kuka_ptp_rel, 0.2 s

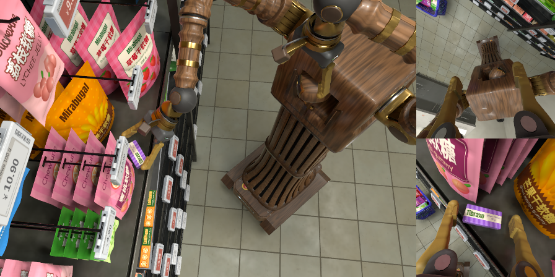R joints 136 21 35 95 -109 -40 92, 661 -198 1335, 78 -9 -62, -12 -99 0, 100. L joints 162 6 69 72 -20 -106 62, 299 7 1599, 0 0 -100, 0 -100 0, 100. Torso joints 629. Camera 715 194 2208, -24 -31 -92, -77 64 -1

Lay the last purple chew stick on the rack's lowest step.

R: PTP_REL {A1 -1.39, A2 -0.46, A3 -0.25, A4 -1.47, A5 -0.52, A6 0.72, A7 0.17}
L: PTP_REL {A1 -0.08, A2 -0.08, A3 -0.02, A4 -0.13, A5 -0.03, A6 -0.03, A7 -0.05}
